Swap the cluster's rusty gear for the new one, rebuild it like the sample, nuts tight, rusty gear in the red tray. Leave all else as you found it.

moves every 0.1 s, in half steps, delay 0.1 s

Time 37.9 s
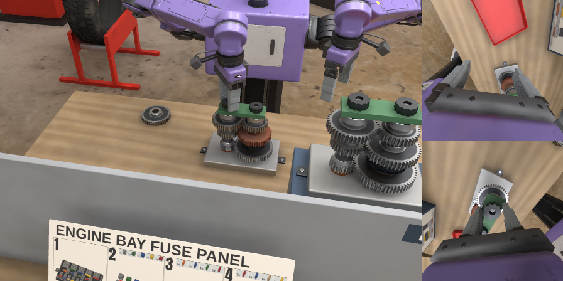C542 R509673482500600500471500596044e449620540 L578660479500600500440500420094e641624531

R498498500498648500500
R500500500500648500500
R500500500500648500500e545458534
R498500499500648500500
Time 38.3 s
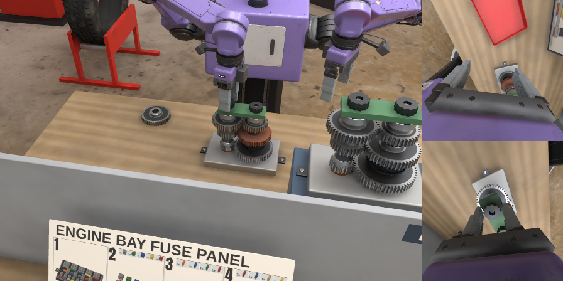C542 R509673482500600500559500581044e457610547 L578660479500600500440500420094e641624531

R498498499498648500500
R498498499498648500500e554466534
R500498500498648499500
R500498500498648499500
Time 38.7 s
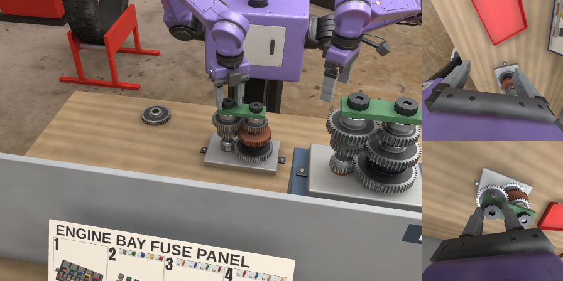C542 R509673482500600500598500522044e464606551 L578660479500600500440500420094e641624531

R498498500500648498500
R498498500500648500500e565482530
R500498500500640500500
R500498498500602500500
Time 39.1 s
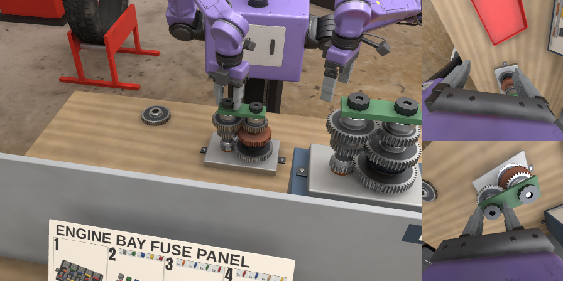C542 R509673482500600500582500443044e474602556 L578660479500600500440500420094e641624531

hold
hold
R498500500500506500460
R500500500500502500460
